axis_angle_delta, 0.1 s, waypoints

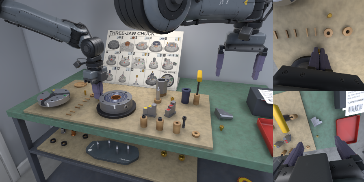R 300 -400 186, 0 0 -100, 0 -100 0, 94. L 287 108 38, 0 0 -100, 97 -24 0, 7. Base. Camera -302 -285 382, 85 31 -43, 33 -94 -2

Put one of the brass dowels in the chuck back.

left position: 0.0 -0.1 2.9; rotation: 0.13 -0.10 0.99 0.4; gripper: 0.0
base: 0.1 0.0 0.0
